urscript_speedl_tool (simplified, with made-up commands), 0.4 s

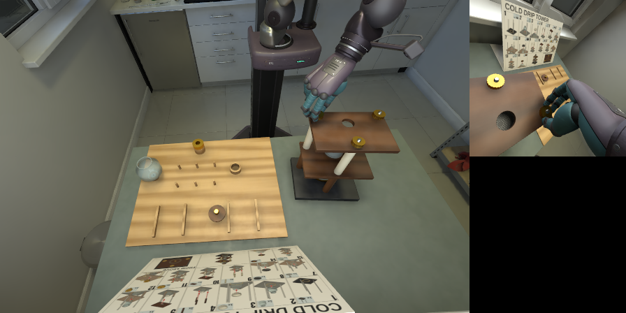R 196 387 400, 0 100 0, -81 0 -59, 16, tips 8 30 123, 18 63 125, 0 60 124, -10 41 57, -22 41 51. Base. Camera 662, -4 82 58, 100 5 0

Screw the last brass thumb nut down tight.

speedl(in_tool([-0.001, -0.001, -0.001, -0.01, 0.01, 0.37]), a=5)
rq_move(255)
set_thumb([0.003, 0.001, -0.002])
set_index([-0.001, -0.002, -0.003])
set_middle([0.000, 0.006, 0.004])
set_ring([0.000, 0.000, 0.000])
set_little([0.000, 0.000, 0.000])
set_base([0.000, 0.000, 0.000])
